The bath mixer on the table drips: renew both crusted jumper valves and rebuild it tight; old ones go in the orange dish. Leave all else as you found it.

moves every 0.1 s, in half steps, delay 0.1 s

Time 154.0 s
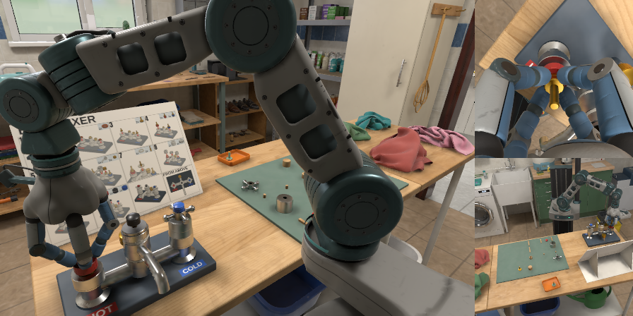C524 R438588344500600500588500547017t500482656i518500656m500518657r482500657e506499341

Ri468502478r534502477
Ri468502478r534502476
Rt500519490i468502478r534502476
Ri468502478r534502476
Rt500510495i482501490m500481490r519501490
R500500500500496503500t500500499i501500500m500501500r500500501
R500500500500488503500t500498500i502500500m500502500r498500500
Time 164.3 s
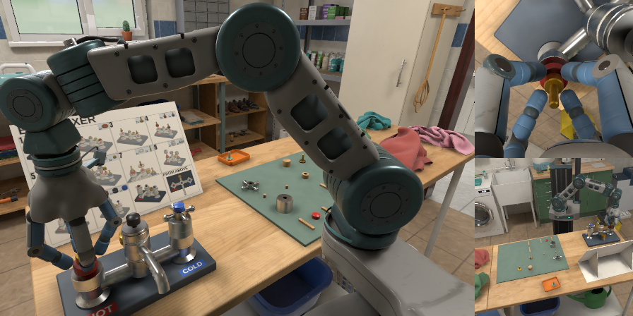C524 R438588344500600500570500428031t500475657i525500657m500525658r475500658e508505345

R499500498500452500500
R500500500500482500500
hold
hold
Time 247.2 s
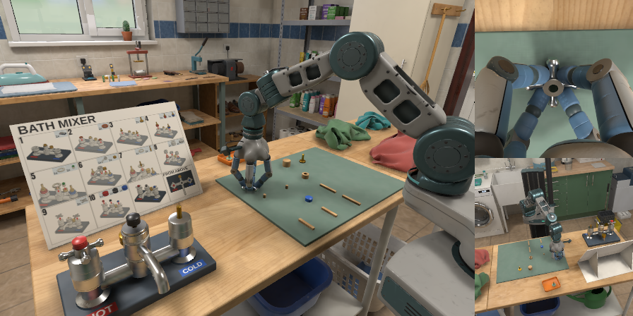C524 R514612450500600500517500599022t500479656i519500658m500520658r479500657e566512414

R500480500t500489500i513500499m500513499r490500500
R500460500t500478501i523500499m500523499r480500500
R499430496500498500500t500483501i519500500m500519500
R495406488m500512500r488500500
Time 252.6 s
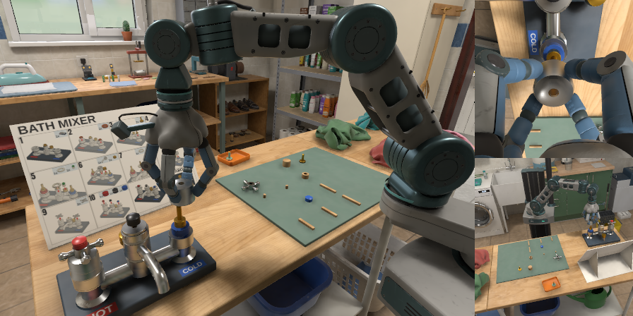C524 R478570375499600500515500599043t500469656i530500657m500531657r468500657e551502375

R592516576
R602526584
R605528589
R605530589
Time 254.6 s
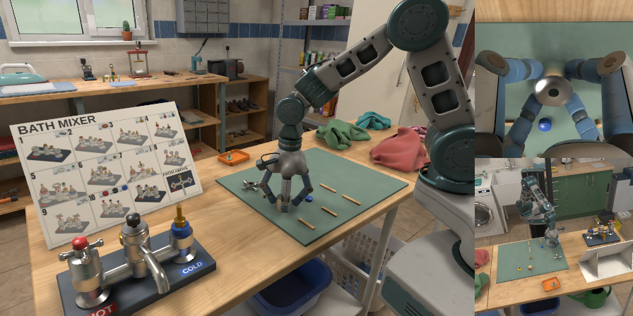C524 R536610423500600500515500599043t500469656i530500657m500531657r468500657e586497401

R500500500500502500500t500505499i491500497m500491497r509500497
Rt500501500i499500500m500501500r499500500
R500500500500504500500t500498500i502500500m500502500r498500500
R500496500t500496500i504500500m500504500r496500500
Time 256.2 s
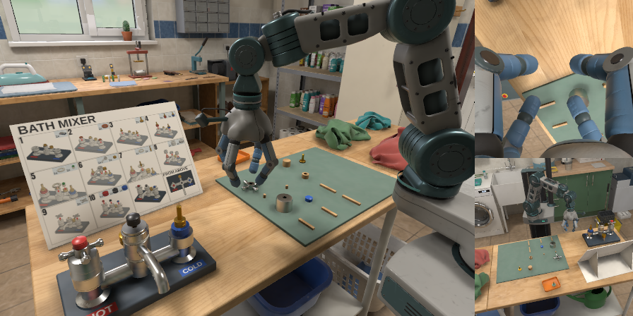C524 R502575394500600500560500580057t500462657i538500658m500538657r462500657e572494385

R397464414500540500500
R398464416500540500500
R411470424501536502500e419536459
R425480435501532502500e430536462
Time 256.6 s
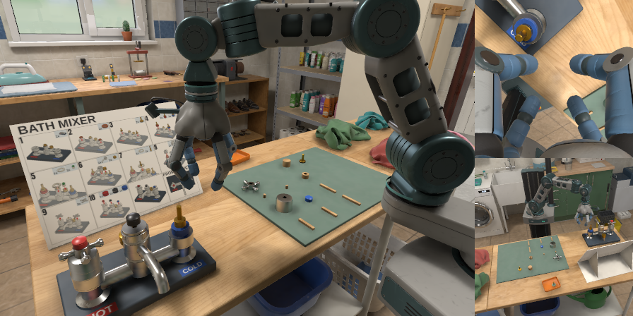C524 R481568377500600501580499560057t500462657i538500658m500538657r462500657e553500375

R449502457498522501500e450524472
R467520473498512501500e469514482
R485520489e486506493
R497506497501502502500e499502498
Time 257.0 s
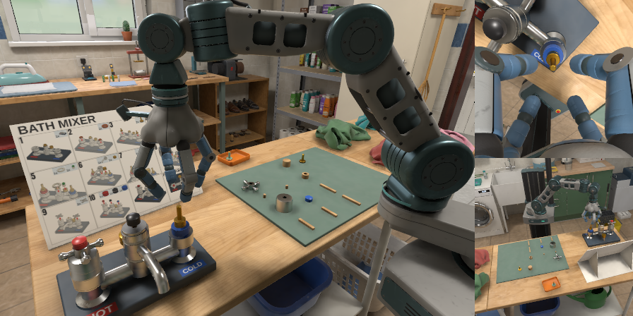C524 R474570371500600500586500551057t500462657i538500658m500538657r462500657e546503371

Re501502502
hold
hold
R500518503t500510500i495500500m500490500r505500500
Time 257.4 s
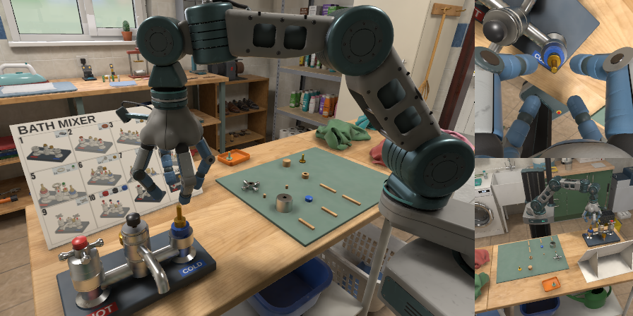C524 R474570371500600501586500550057t500462657i538500658m500538657r462500657e546504371

R500536503
R500548500t500504500i495500500m500496500r505500500
R500548500t500503500i495500500m500496500r505500500
R502550499i495500500r505500500
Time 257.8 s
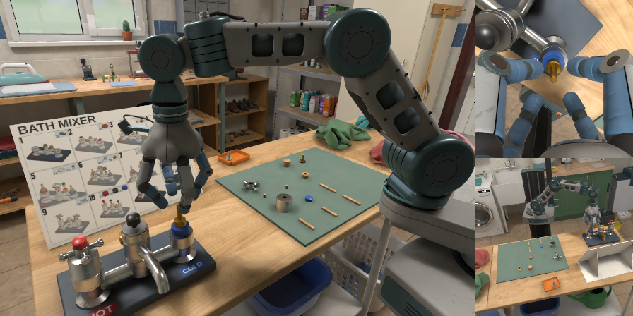C524 R474577371500600501587500550042t500470657i533500658m500531657r467500657e545505372

R500550500t500501500i498500500m500498500r501500500
R500542500t500505498i492500497m500492497r507500497
R501532502t500502500i497500499m500497499r503500499
R501518502t500506498i491500497m500491497r510500497
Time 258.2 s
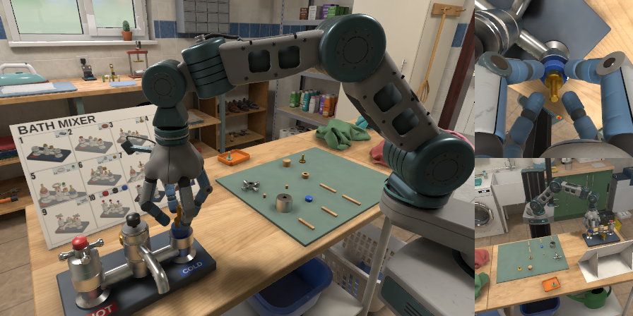C524 R474587371500600501586500550032t500474656i527500656m500525656r473500656e544507372

R500508500t500508497i487500495m500488495r513500495
Rt500497501i503500502m500504502r498500502
hold
Ri510500504m500511504r491500504
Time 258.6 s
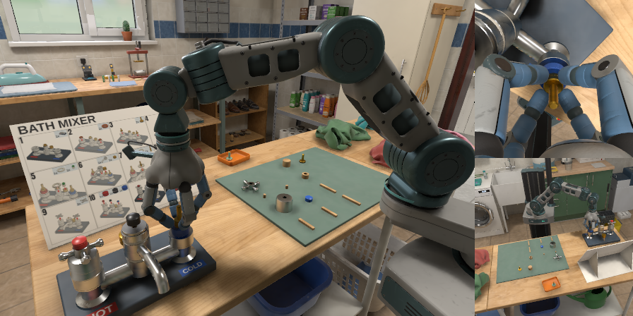C524 R474589371500600501586500550031t500474656i524500656m500524656r476500656e544507372

Rt500503501i498500501m500503501r496500501
Rt500504500
Rt500505500m500499500
Rt500505500i495500500
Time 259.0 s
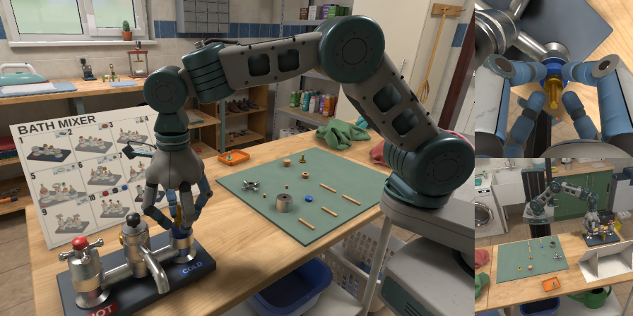C524 R474589371500600501586500550033t500476657i523500657m500528657r472500657e544507372

Ri495500500
Rt500505500
Rt500505500i495500500
Rt500501500i499500500m500498500r501500500
Rt500507496i489500494m500488495r511500496
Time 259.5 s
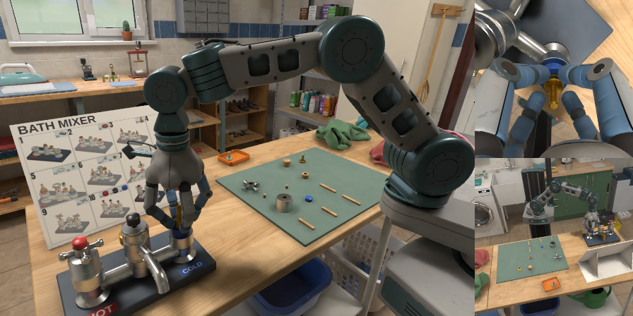C524 R473588371500600501586500550028t500481658i519500658m500528658r472500657e544507372

Rt500513492i479500488m500479490r521500491
Rt500517490i473500484m500474486r526500487
Rt500518489i472500482m500477487r522500487
Rt500519489i469500480m500475485r524500486
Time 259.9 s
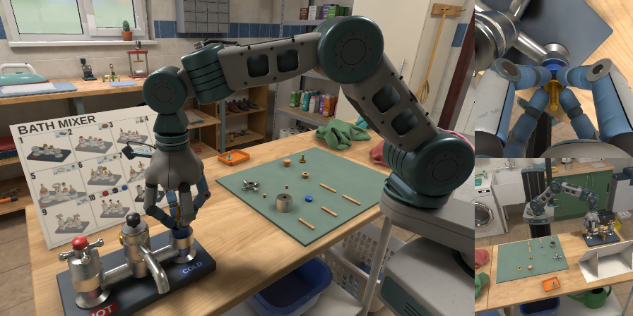C524 R473589371500600501587500550018t500483656i517500656m500520655r480500654e544507372

Rt500520488i469500479m500474484r525500485
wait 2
R504496499500492500500
R504496499500482500500
R504496499500464500500
R504496499499444498500
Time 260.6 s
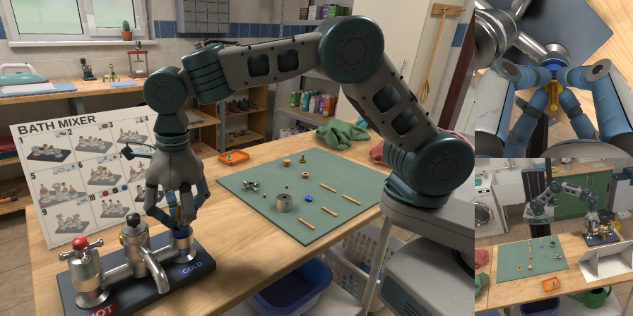C524 R473589371499600501582500557017t500483656i517500656m500519654r480500654e544507372

R504496499499416498500
R504496499500390500500
R504496499500378500500
R504496502500376500500
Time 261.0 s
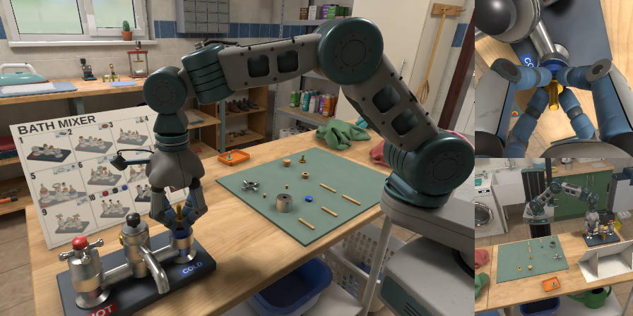C524 R473589371499600500533500594017t500483656i517500656m500519655r480500654e544508373

R504496502499376498500
R503496503499376498500
R503496503500376500500
R503496503500376500500
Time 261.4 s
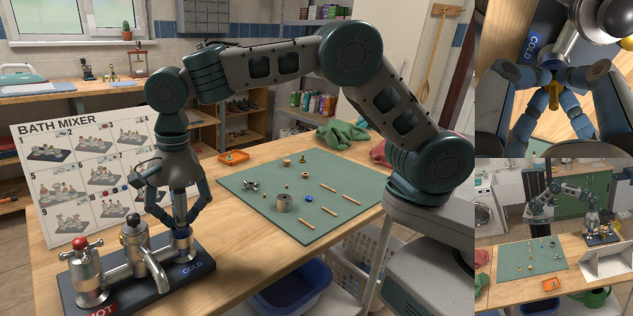C524 R473589370500600500458500591017t500483656i517500656m500519654r480500654e544508374

R500496503500376500500t500519489i469499479m501474484r525499484e501512507
R500496503500378500500i469499479m501474484r525499484
R500496503500378500500i469499479m501474484r525499484
R500496503500378500500i469499479m501474484r525499484
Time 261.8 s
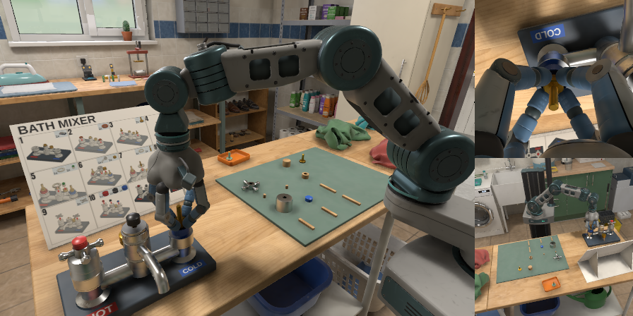C524 R474589370500600499401500514017t500483656i517500656m500519654r480500654e545511375

R497496503500378500500i469499479m502474484r525499484
R497496503501378502500i469499479m502474484r525499484
R498496501501378502500i469499479m502474484r525499484
R497496500500378500500i469499478m502474484r525499484e501512502
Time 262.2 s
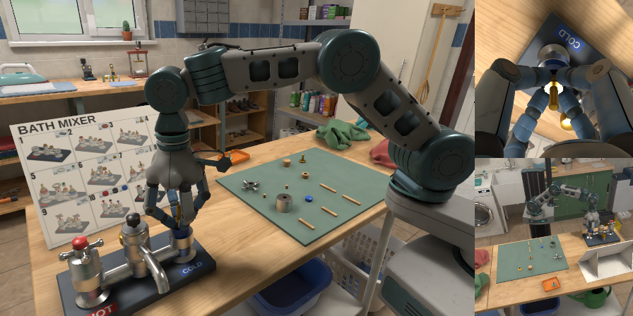C524 R474589371501600500419500442017t500483656i517500656m500519654r481500654e545511375

R497496500500378500500i469499479m502474484r525499484
R497496500498378501500i469499479m502474484r525499484
R497496500500376503500i469499479m502474484r525499484
R499496498501376502500i469499479m502474484r525499484
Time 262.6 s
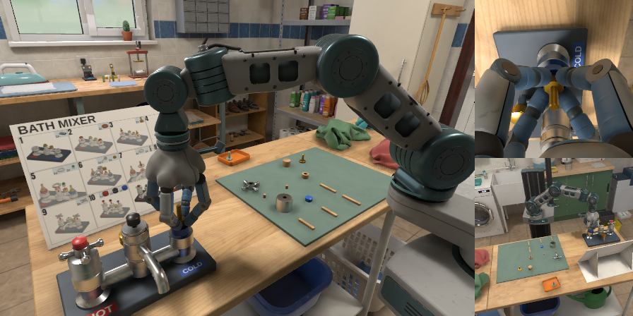C524 R474589371501600500492500400017t500483656i517500656m500519654r480500654e545513376

R499496498501378502500i469499479m502474484r525498484
R497496497500380500500i469499479m502474484r525498484
R500496497500394500500i469498479m502474484r525498484e503508500
R500496497500416500500i469498479m502474484r525498484
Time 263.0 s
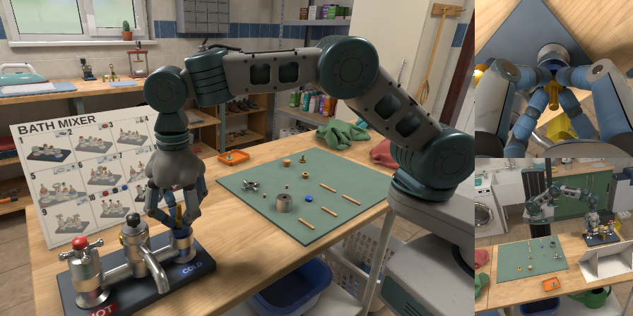C524 R474588371501600500578500437017t500483656i517500656m500519654r480500654e545514376

R500496497498452501500i469498479m502474484r525498484
R500496497498482501500i469498479m502474484r525498484
Rt501519489i469498478m502474484r525498484
Rt501519489i469498478m503474484r525498484
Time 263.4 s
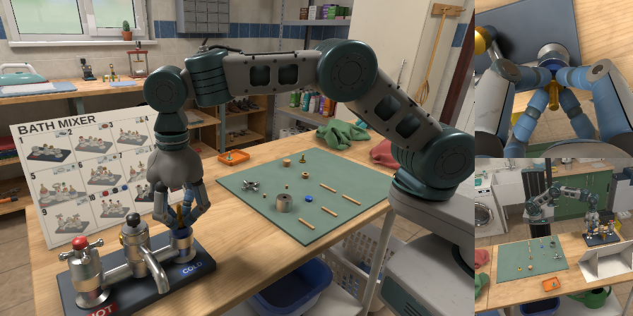C524 R474588371500600500593500463017t500483656i517500656m500519654r480500654e545515376

R502496496500500500500t501519489i469498478m503474484r525498484
Rt501519489i469498478m503474484r525498483
Rt501519489i469498478m503474484r525498483
R502498499t501519489i469498478m503474484r525498484
Rt501519489i469498478m503474484r525498484
Rt501519489i469498478m503474484r525498484
Rt501519489i469498478m503474484r525498484
R500500500t501519489i469498478m503474484r525498484
Rt501519489i469498478m503474484r525498484
Rt501519489i469498478m503474484r525498484
Rt501519489i469498478m503474484r525498484
R502498499t500513493i477498486m502481490r518498490
R500498497500502500500t500504498i493499496m501494497r506499497
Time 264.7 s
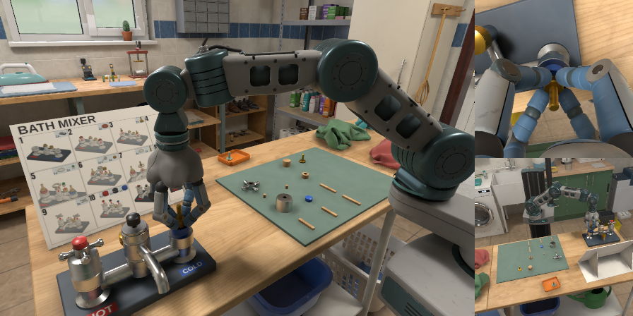C524 R474589371500600500593500463017t500483656i517500656m500519654r480500654e545515376

R502496496500508500500t500499500i501500500m500501500r499500500
R502496496500520500500t500498500i502500500m500503500r498500500
R500498497500540500500m500502500r498500500
R502498499500576500500
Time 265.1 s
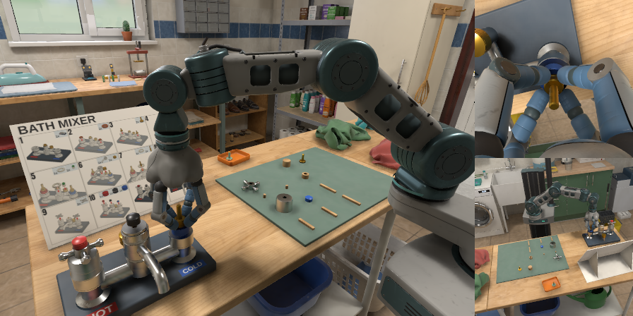C524 R474588371500600500590500457022t500481657i519500657m500521655r479500654e545515376

R500500500500606500500m500499500r501500500
R502500499500622500500m500497500r504500500
R500500500500626500500
R500500500500626500500t500501499i498500499e500496500
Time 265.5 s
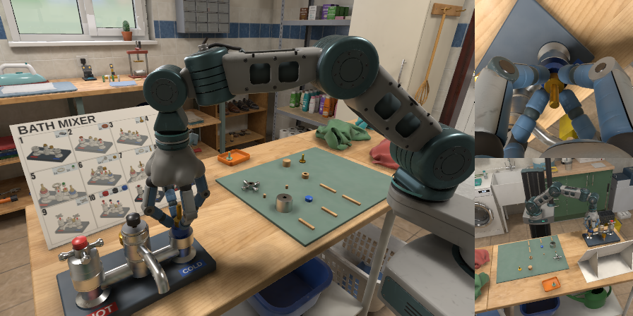C524 R474588371500600500544500410022t500480656i521500657m500521655r479500654e545513376

R500498500500626500500
R500500500500626500500i497500498m500498499r503500499
R500500500500624500500
R500500500500624500500m500497499
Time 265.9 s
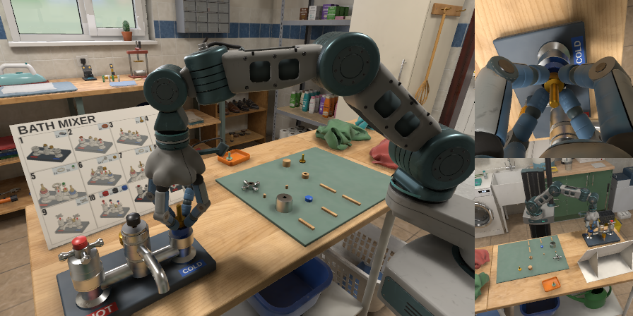C524 R474588371500600500447500415021t500480656i520500656m500520655r480500655e545512375

R501498502500626500500t500502499r504500498e501498502
R502498499500626500500m500497499
R502500499500626500500i497500499
R500500500500626500500r505500498
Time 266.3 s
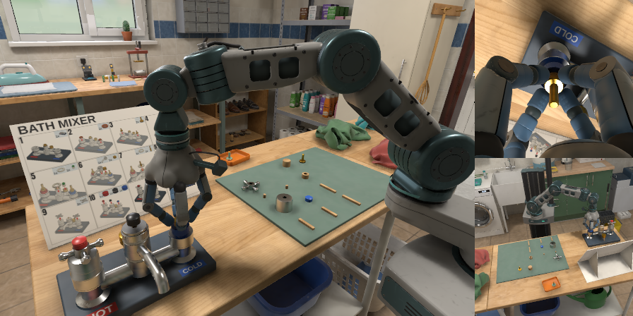C524 R474588371500600500401500489021t500480656i520500656m500520655r480500655e545511375

R500498500500624500500
R500498500498624501500t500502499i496500498m500496498r505500497
R500498500498626501500r506500497
R502498499500626500500t500503499
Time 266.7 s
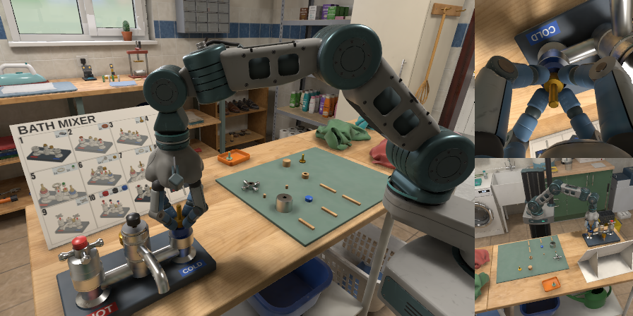C524 R474588371500600500429500571021t500480656i520500656m500520655r481500655e544509374

R500498500500626500500
R500498500500626500500r506500497e500496497
R500498500500626500500i496500499m500496498r507500497
R500498500500626500500
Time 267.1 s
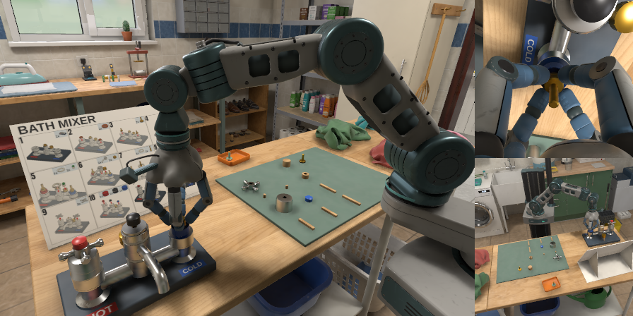C524 R474588371500600500511500599021t500480656i520500656m500520655r481500655e544508373

R500498500501620502500i495500499
R500498500501604502500r507500496
R500498500500582500500t500503499i495500498m500495497r508500496
R500498500500546500500
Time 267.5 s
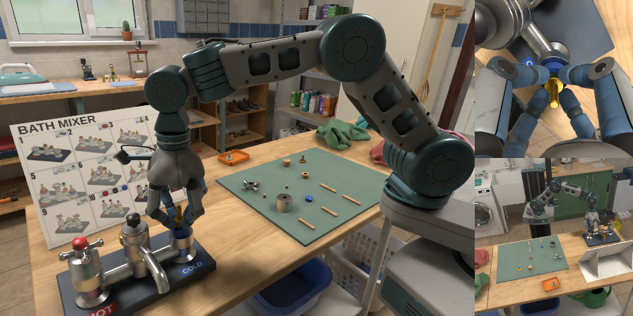C524 R474588371500600500574500567021t500480656i520500657m500520655r481500655e544506372

R500498500500516500500
Rr508500496
hold
Rt500500501i497500499m500501501r501500500
R500498500500498500500t500504499i490500496m500495499r506500498
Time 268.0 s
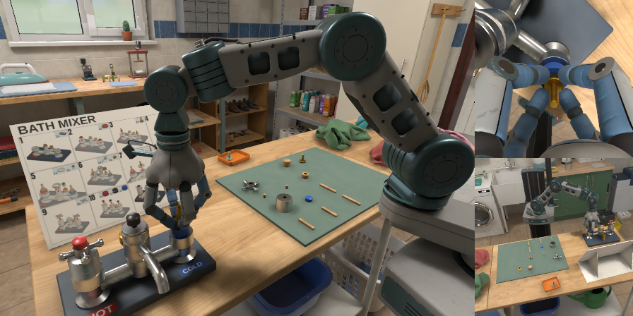C524 R474588371500600500586500550021t500480656i520500657m500520654r481500655e544506372

R500498500500496500500t500510495i482500491m500487494r514500494
R500500500500494500500t500514492i476500486m500480489r520500489
R500500500500492500500i477500487
R500498500500484500500t500514492i475500485m500479488r522500487
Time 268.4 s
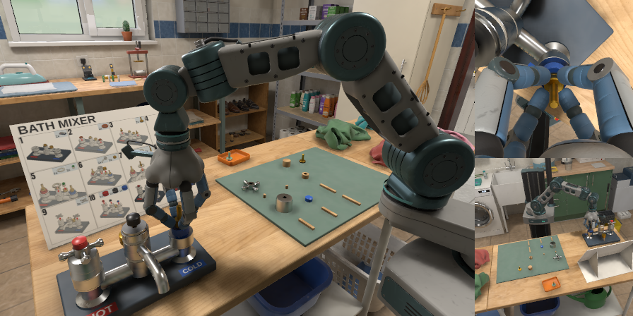C524 R474588371500600500584500554018t500482655i518500656m500519655r481500655e544506372

R500498500500472500500t500512494i478500487m500482490r519500489
R500498500500444500500e504508507
R500498500500408500500i478500488
R500498500500384500500t500513493i477500486m500480489r521500488
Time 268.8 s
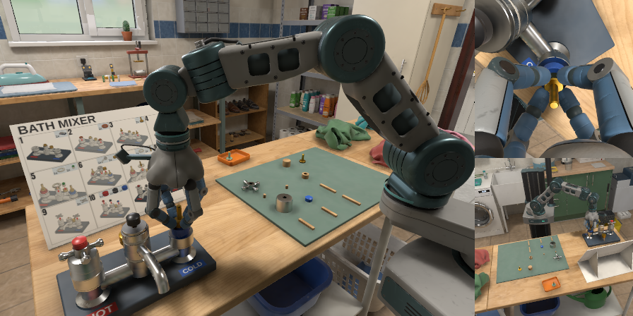C524 R474588371500600500557500582018t500482655i518500656m500518655r481500655e544507373

R500498500500376500500t500515492i474500484m500477487r524500486
R500498500500374500500t500517490i471500481m500474484r527500483
R500498500500374500500t500518490i469500480m500473483r528500482
R500498500499376498500
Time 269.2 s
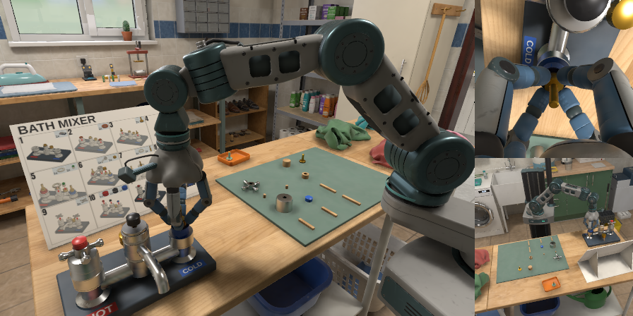C524 R474588371500600500472499596017t500482655i518500656m500518654r482500655e545508373

R500498500499376498500
R500498500500376500500
R500498500500376500500e504514507
R500498500500376500500
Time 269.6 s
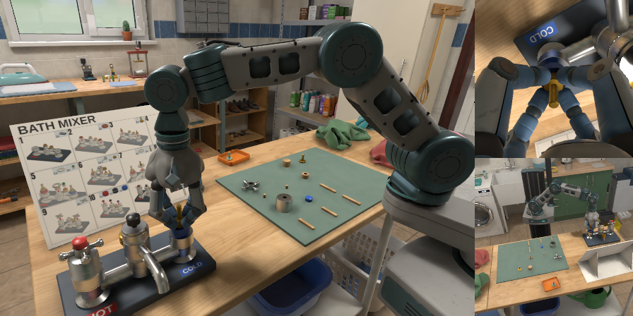C524 R474588371500600500408500539017t500482655i518500656m500518654r482500655e545510374

R500498500499374498500
R500498500500374500500
R500498500500376500500
R500498500500376500500
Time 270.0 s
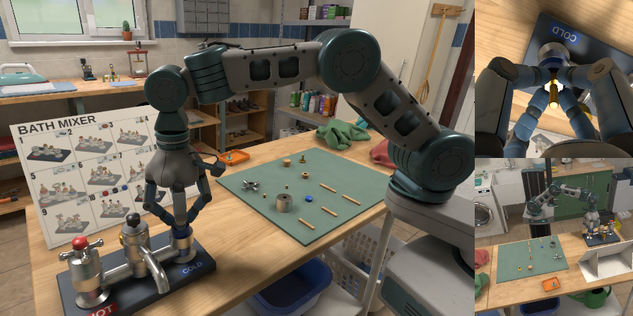C524 R474588371500600500412500452017t500482655i518500656m500518654r482500655e545511375

R500498500500376500500
R500498500500376500500
R500498500500376500500
R500498500500376500500
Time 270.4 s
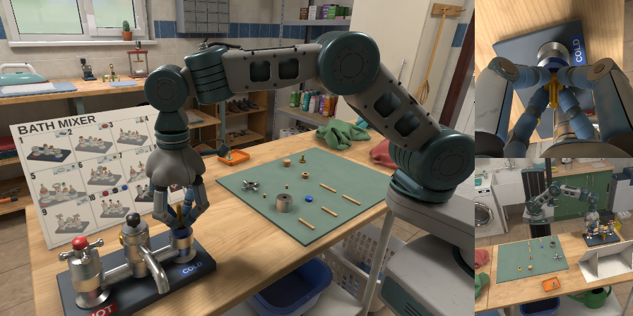C524 R474588371500600499471500404017t500482655i518500656m500518654r482500655e545512376

R500498500500374500500e501510502
R500498500501374502500i470500480m499473482r528500481
R500498500501376502500
R500498500500388500500
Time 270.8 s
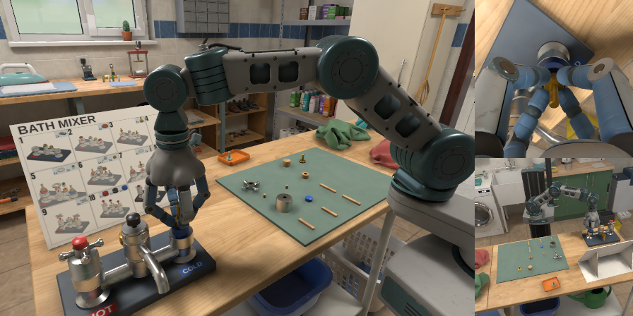C524 R474588371500600500565500424017t500482655i518500656m500518654r482500655e545514376

R500498500500406500500
R500498500500436500500
R500498500501470502500m499473482
Rm499473482
